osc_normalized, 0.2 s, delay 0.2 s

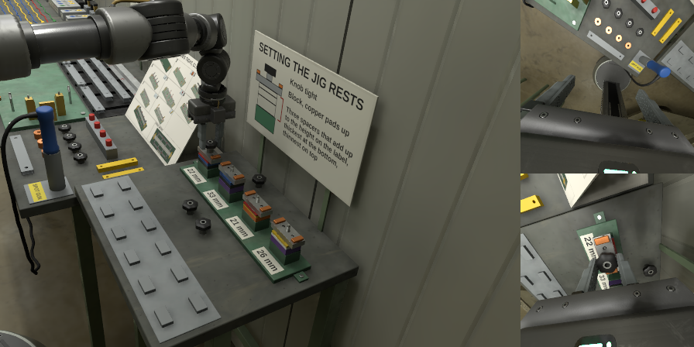R 656 -309 102, 0 0 -100, 93 -37 0, 34. L 352 160 349, 0 0 -100, 0 -100 0, 110. Base. Camera -126 -1008 683, 70 48 -53, 61 -79 10

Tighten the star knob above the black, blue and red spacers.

[0.000, 0.000, 0.000, 0.000, 0.000, -0.660, 0.59, 0.000, 0.000, 0.000, 0.000, 0.000, 0.000, -1.00, 0.000, 0.000, 0.000]
